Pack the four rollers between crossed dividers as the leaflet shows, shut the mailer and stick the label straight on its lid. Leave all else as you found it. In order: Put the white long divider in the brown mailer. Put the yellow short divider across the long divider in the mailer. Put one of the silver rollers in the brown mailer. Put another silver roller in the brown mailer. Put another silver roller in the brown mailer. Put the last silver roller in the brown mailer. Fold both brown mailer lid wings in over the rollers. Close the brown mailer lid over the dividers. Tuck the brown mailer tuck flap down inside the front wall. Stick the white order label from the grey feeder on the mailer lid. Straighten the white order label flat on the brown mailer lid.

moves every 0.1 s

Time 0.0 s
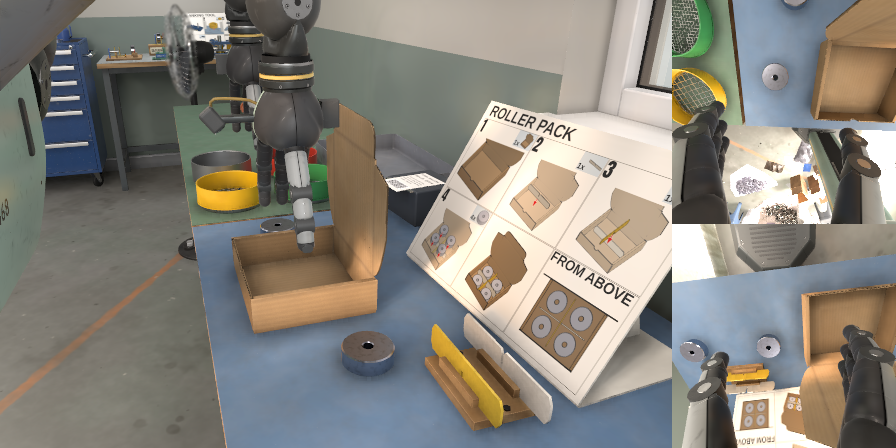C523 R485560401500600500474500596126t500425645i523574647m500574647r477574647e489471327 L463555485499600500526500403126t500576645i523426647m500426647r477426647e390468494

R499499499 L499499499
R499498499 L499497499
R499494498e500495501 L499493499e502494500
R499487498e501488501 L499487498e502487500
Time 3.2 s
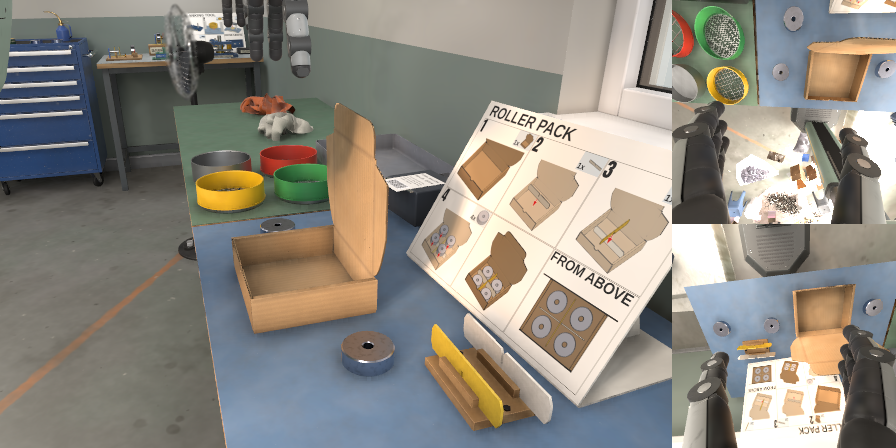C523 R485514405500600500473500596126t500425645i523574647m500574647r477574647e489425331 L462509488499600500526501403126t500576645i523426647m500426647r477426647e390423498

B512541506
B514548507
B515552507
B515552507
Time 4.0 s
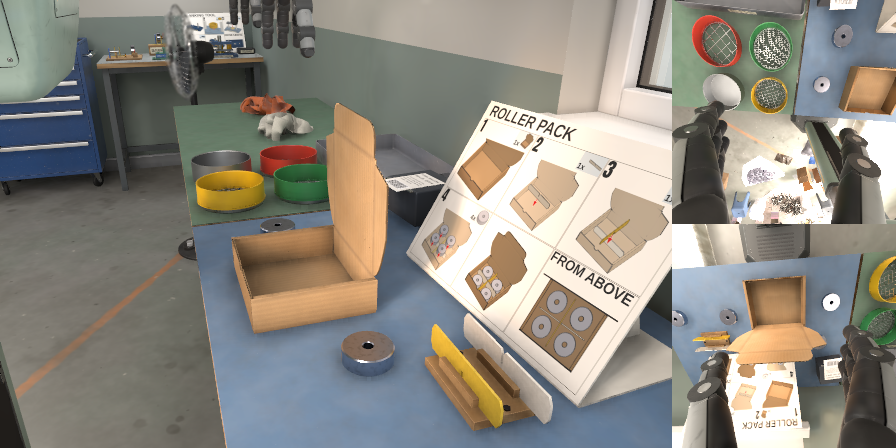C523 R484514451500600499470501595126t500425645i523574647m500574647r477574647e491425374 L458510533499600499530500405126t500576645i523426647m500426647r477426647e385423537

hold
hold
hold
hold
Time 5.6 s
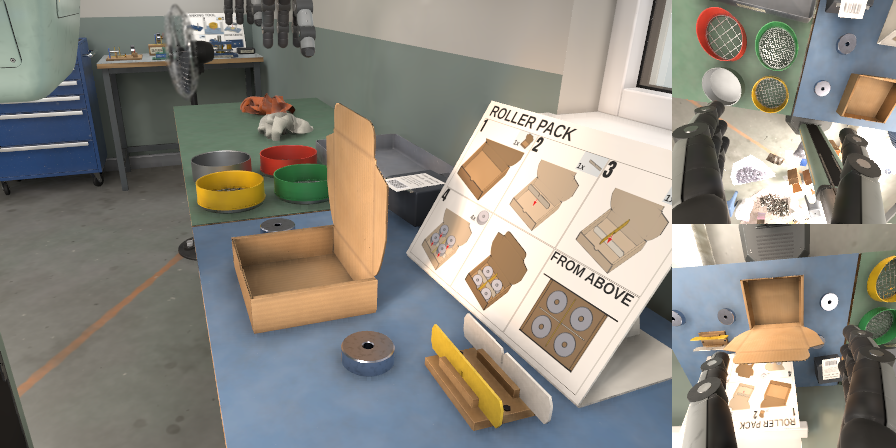C523 R484514451500600500470500595126t500425645i523574647m500574647r477574647e491425377 L456510535501600498540498408126t500576645i523426647m500426647r477426647e382424540

L493498505499489498500e490504502
L492499506498486498500e489506503
L491501506497485498500e487507503
L490501506497484498500e486509504
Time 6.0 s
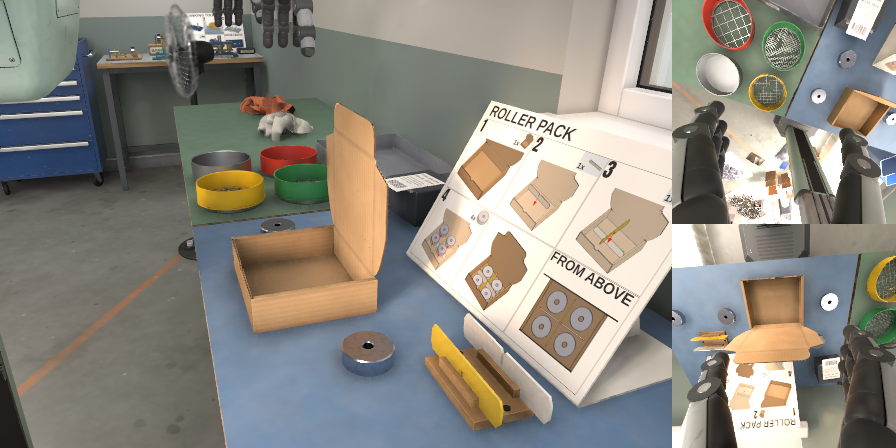C523 R484514451500600500470500595126t500425645i523574647m500574647r477574647e491425377 L453510538505600495558493419126t500576645i523426647m500426647r477426647e376427542

L490502506496483498500e485511504
L490503505495481498500e484512504
L490504504495480498500e484514505
L491505503494479498500e484516506
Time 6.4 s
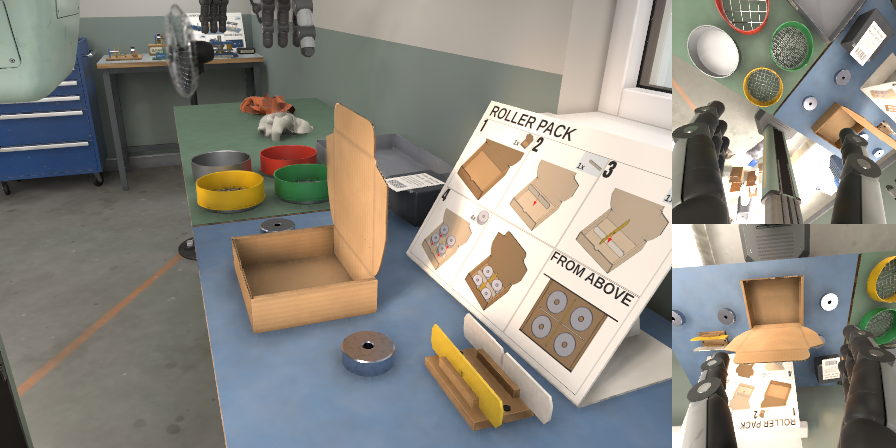C523 R484514451500600500470500595126t500425645i523574647m500574647r477574647e491425377 L449512541511599489579485441126t500576645i523426647m500426647r477426647e368433544

L491507502493479498500e484518506
L492508500492478499500e485519506
L494509498490478500500e487522507
L496511495489478500500e489524507
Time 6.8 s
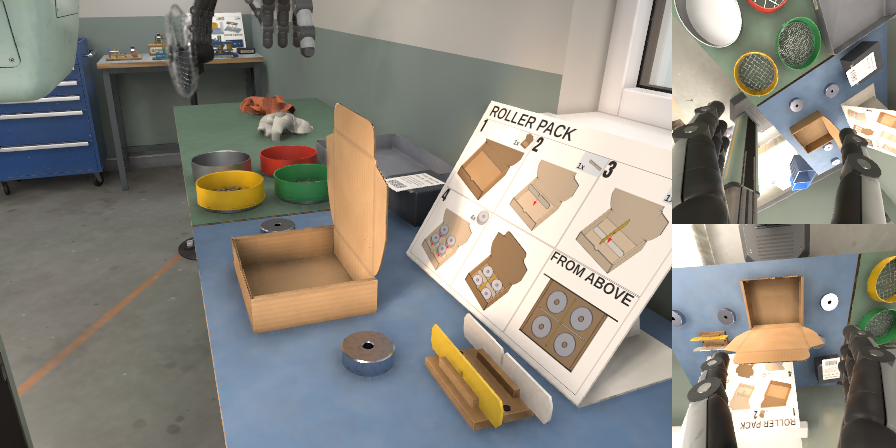C523 R484514451500600500470500595126t500425645i523574647m500574647r477574647e491425377 L447516541517596480594478473126t500576645i523426647m500426647r477426647e361442546

L498512493489478500500e490525507
L500512490489478501500e493527508
L502512487488478502500e496528508
L504512485487479503500e500528508
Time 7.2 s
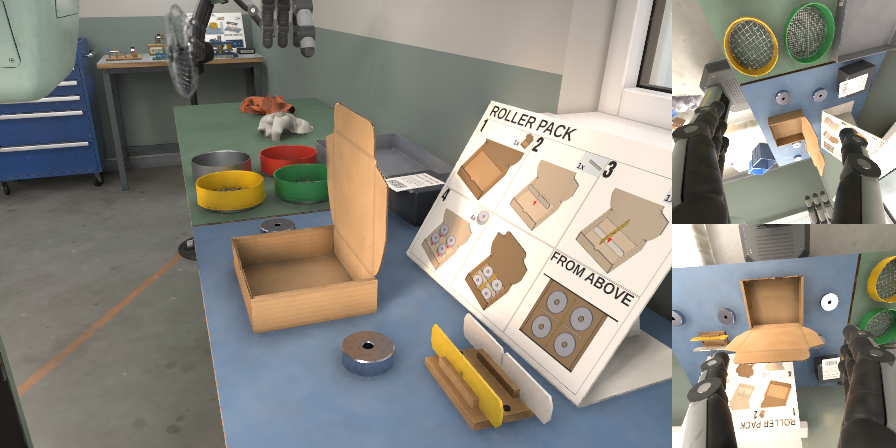C523 R484514451500600500470500595126t500425645i523574647m500574647r477574647e491425377 L448522536524592470597478510126t500576645i523426647m500426647r477426647e356453549

L507512483486481504500e504528509
L509512481486482505500e507530510
L511510478487482506500e510528509
L512508476488483507500e513524508
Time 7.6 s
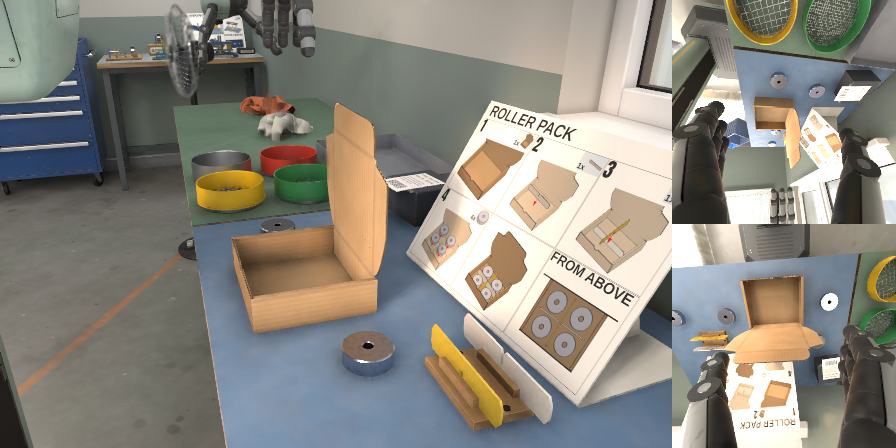C523 R484514451500600500470500595126t500425645i523574647m500574647r477574647e491425377 L452527528526587458591492540126t500576645i523426647m500426647r477426647e358465553

L513508475488484508500e517524508
L514506473488486509500e520522509
L514504472489486510500e523518508
L514503472491487511500
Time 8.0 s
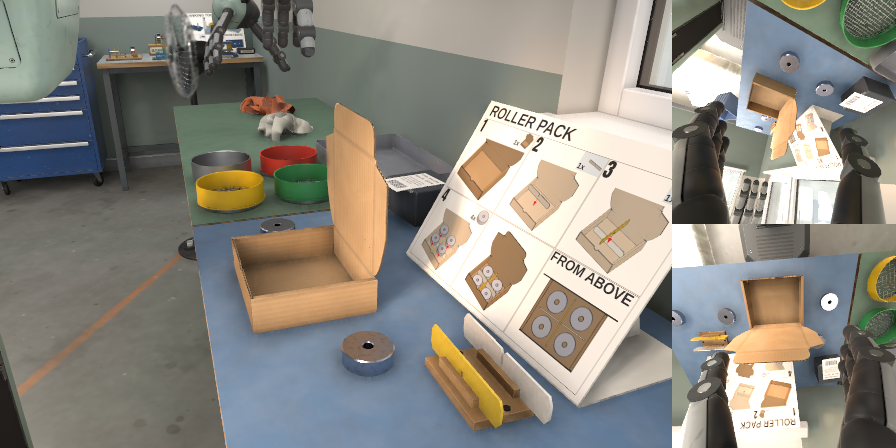C523 R484514451500600500470500595126t500425645i523574647m500574647r477574647e491425377 L459530516523583449580513559126t500576645i523426647m500426647r477426647e366475557

L514502472492488512500
Re500501503 L512501473493488512500e527507506
L511499475495488512500e525502504
Re500500502 L510498475497488513500e529497504
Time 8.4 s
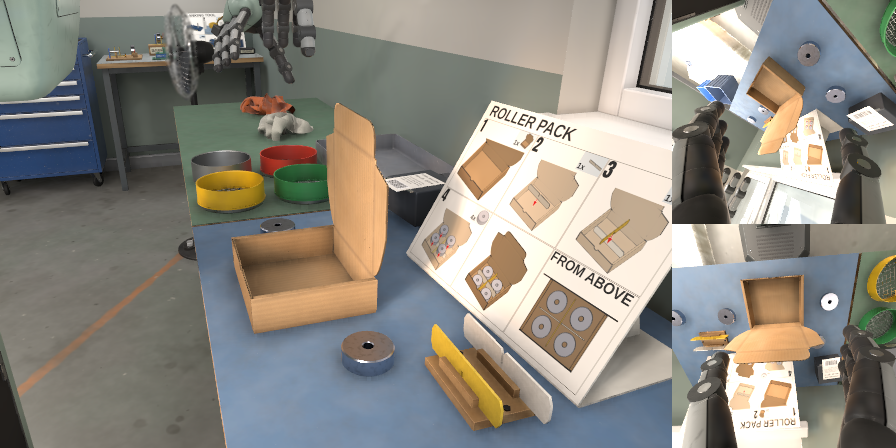C523 R484514451500600500470500595126t500425645i523574647m500574647r477574647e491425377 L464530505517582446563533570126t500576645i523426647m500426647r477426647e377478559

L508499477499489514500e530494503
L508498481501489513500e529490501
L506498483502488513500e527488500
L504497486503488512500e524486499
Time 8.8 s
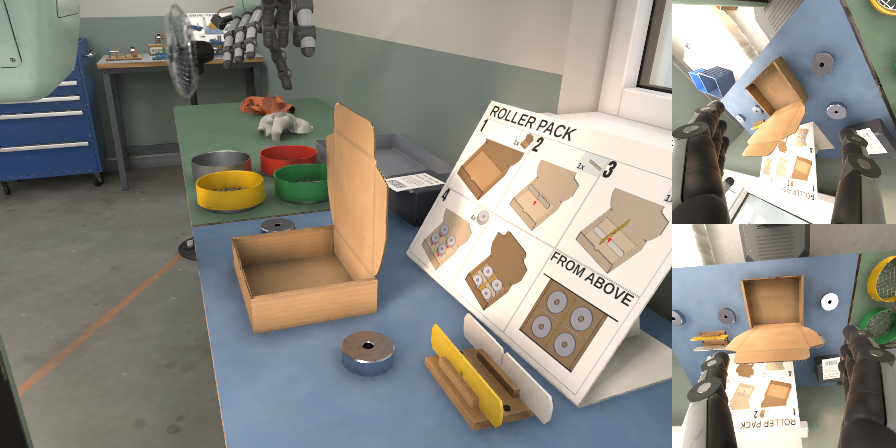C523 R484514451500600500470500595126t500425645i523574647m500574647r477574647e491425377 L467530498509586450542542580126t500576645i523426647m500426647r477426647e390474560

L503497489504487512500e522482498
L502497492506487511500e521481497
L501497495507487510500e520480495
L501497498508486509500e516477495
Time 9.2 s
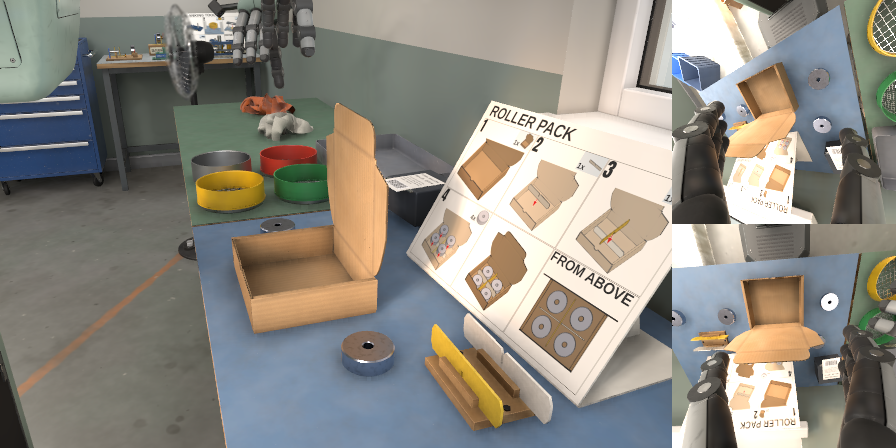C523 R484514451500600500470500595126t500425645i523574647m500574647r477574647e491425377 L468529496504591460518539590126t500576645i523426647m500426647r477426647e398466558

L500496501508486508500e514478494
L499496503508486508500e513477493
L499496505509485507500e510476493
L499495507509485505500e508476491
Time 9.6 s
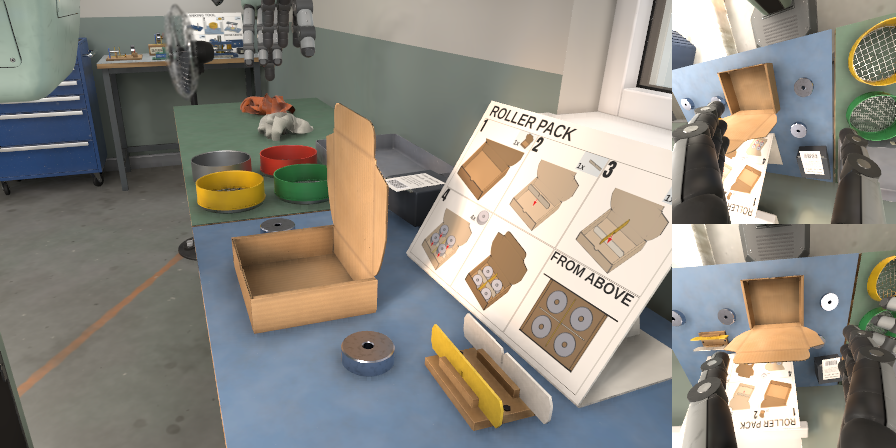C523 R484514451500600500470500595126t500425645i523574647m500574647r477574647e491425377 L468528498501596473492527596126t500576645i523426647m500426647r477426647e403455555

L499494508509486505500e507477492
L498493509508486504500e505478491
L498494510508487503500e502479492
L498494510508488502500e502481492
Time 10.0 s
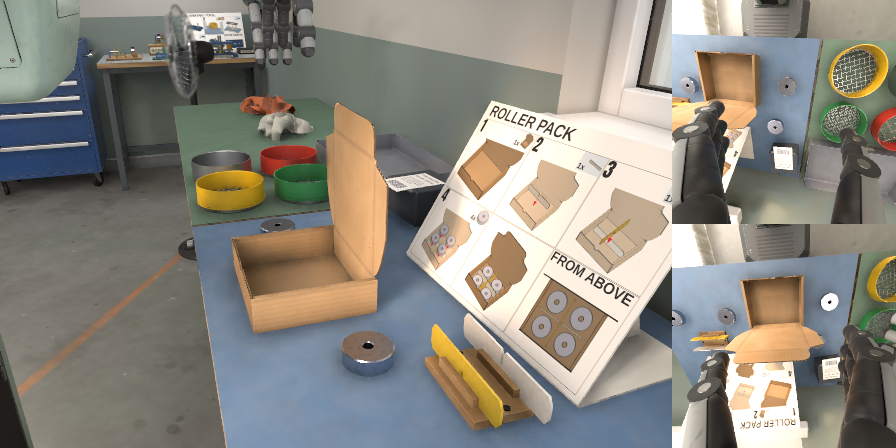C523 R484514451500600500470500595126t500425645i523574647m500574647r477574647e491425377 L468526504500599485471514595126t500576645i523426647m500426647r477426647e404446552

L498494510507488502500e502482492
L498493509506489502500e502484492
L498494508506490501500e501486493
L498494508505491500500e500488493
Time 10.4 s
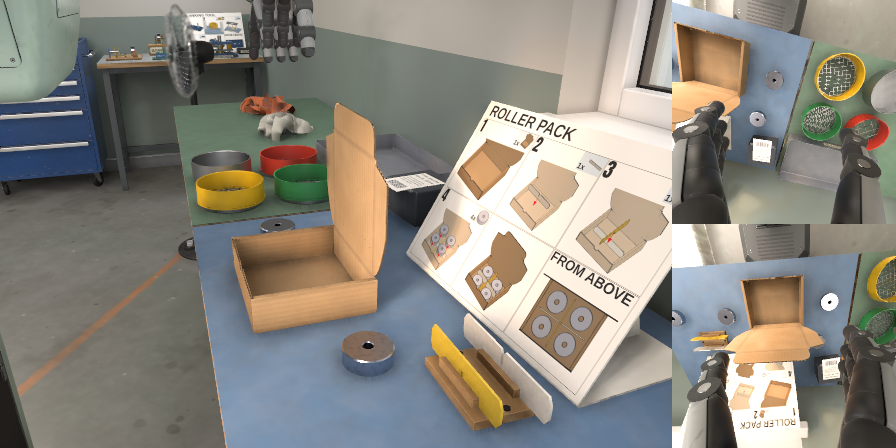C523 R484514451500600500470500595126t500425645i523574647m500574647r477574647e491425377 L467523509500600495455505589126t500576645i523426647m500426647r477426647e404439549

L497495507504493500500e500490494
L497496505504494500500e501492495
L498496503503495500500e502493495
L499497502502497500500
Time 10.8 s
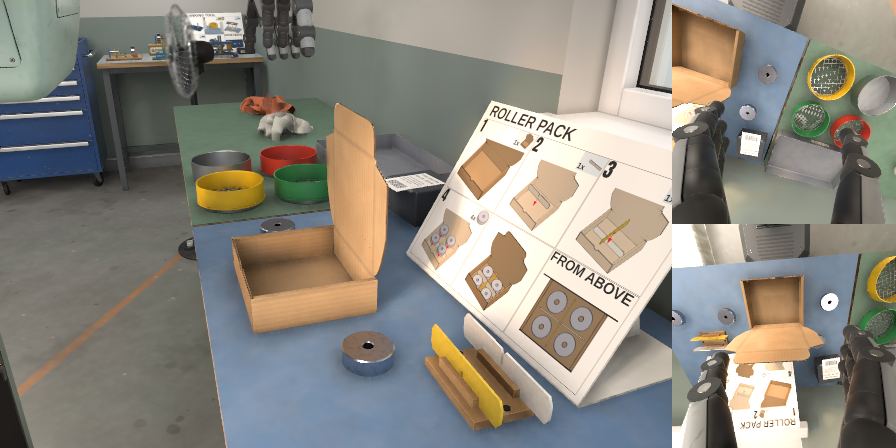C523 R484514451500600500470500595126t500425645i523574647m500574647r477574647e491425377 L467522511500600499448501585126t500576645i523426647m500426647r477426647e403435547

L499498501
hold
hold
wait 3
L498498497
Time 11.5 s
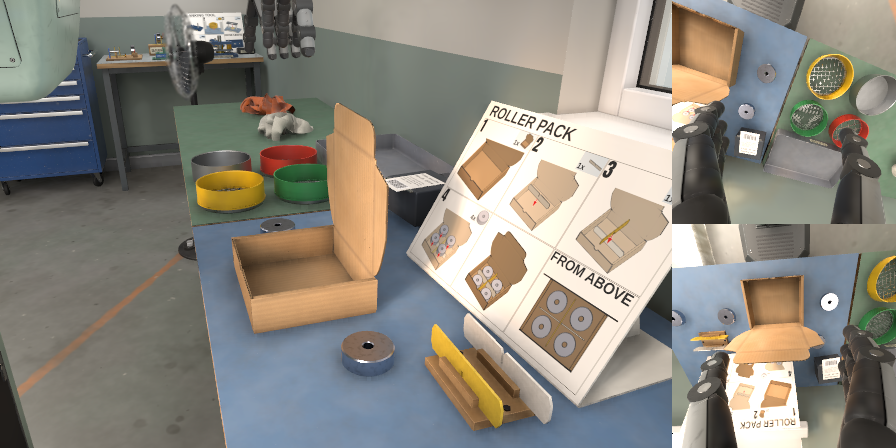C523 R484514451500600500470500595126t500425645i523574647m500574647r477574647e491425377 L467522512500600500447500585126t500576645i523426647m500426647r477426647e403435547

L498498497500499500500
hold
L499499498
hold
R500500497500499500500t500501500i500499500m500499500r500499500 L500500498t500498500i500502500m500502500r500502500
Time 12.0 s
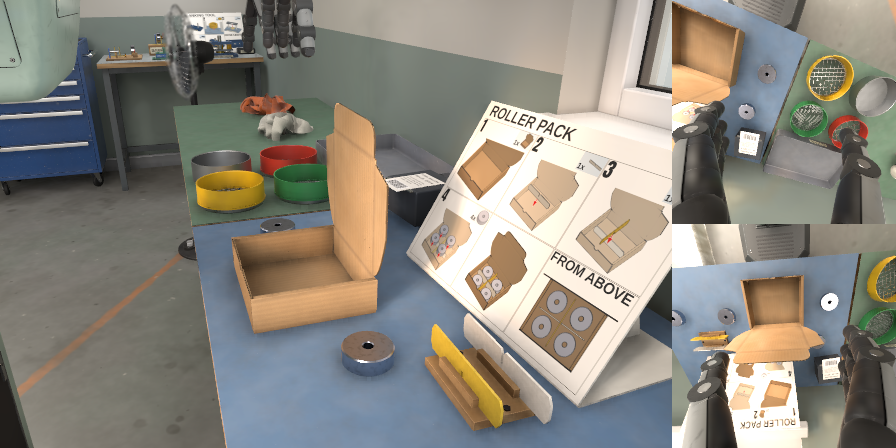C523 R484514451500600500470500595126t500425645i523574647m500574647r477574647e491425377 L466521511500600500447500585126t500576645i523426647m500426647r477426647e403435547

R505507489500495500500t500505500i500495500m500495500r500495500 L507508498500502500500t500495500i500505500m500505500r500505500
R512516480500490500500t500508500i500492500m500492500r500492500 L516517499501505499500t500492500i500508500m500508500r500508500
R519523470500484500500t500510500i500490500m500490500r500490500 L525526498501507499500t500490500i500509500m500509500r500509500
R523528464500480500500t500510500i500490500m500490500r500490500 L531533498500508498500t500490500i500510500m500510500r500510500
